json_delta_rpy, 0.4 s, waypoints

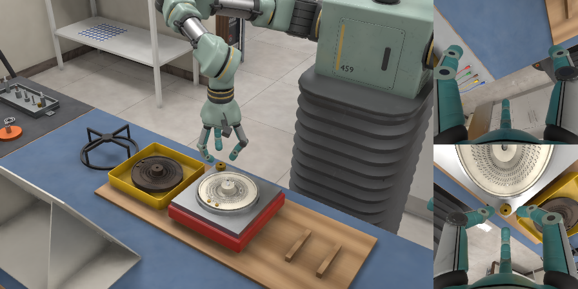R 468 -197 119, 0 0 -100, 23 -97 0, 43, tips 0 -29 146, 25 15 146, -25 14 146. L 528 368 239, 0 0 -100, 0 -100 0, 142, tips 0 82 147, 71 -41 147, -71 -41 147. Base. Camera 1244 338 779, -68 -48 -56, -57 82 0

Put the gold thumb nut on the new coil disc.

{"right": {"position": {"x": -0.8, "y": 0.5, "z": -30.1}, "rotation": {"roll": -0.2, "pitch": 0.1, "yaw": 0.2}, "thumb": {"thumb_x": 0.0, "thumb_y": 1.4, "thumb_z": 0.0}, "index": {"index_x": -1.4, "index_y": -1.0, "index_z": 0.0}, "middle": {"middle_x": 1.5, "middle_y": -0.9, "middle_z": 0.0}}, "left": {"position": {"x": 0.4, "y": 0.5, "z": -0.4}}, "base": {"forward": 0.2, "left": 0.0, "turn_left": 0.0}}
